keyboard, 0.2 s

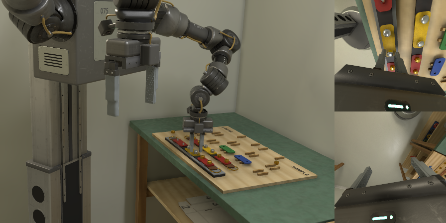R -56 203 787, 0 100 0, 52 0 85, 110. L 137 575 1564, 0 100 0, 100 0 7, 24. Base. Camera 627, 1 27 96, 100 -5 0

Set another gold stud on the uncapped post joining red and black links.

L> d23 r18 s1
